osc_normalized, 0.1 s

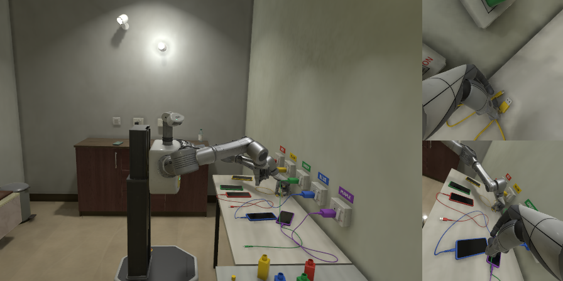R 535 -384 202, 4 8 -100, 51 86 9, 0, tips 18 40 122, 19 60 124, 7 47 80, -11 43 71. L 791 -42 3, -2 0 -100, -98 21 2, 6, tips 17 -34 122, 19 -65 122, 7 -47 80, -11 -43 71. Base. Camera 149 -1730 690, 10 98 -19, 100 -9 4

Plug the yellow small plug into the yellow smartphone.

[0.000, 0.000, 0.000, 0.000, 0.000, 0.000, 1.00, 0.000, 0.000, 0.000, 0.000, 0.000, 0.000, 0.000, 0.000, 0.000, 0.000, 0.000, 0.000, 0.000, 0.000, 0.000, 0.000, 0.000, 0.000, 0.93, 0.004, -0.019, -0.002, 0.000, 0.023, 0.003, 0.000, 0.000, 0.000, 0.000, 0.000, 0.000, 0.000, 0.000, 0.000]
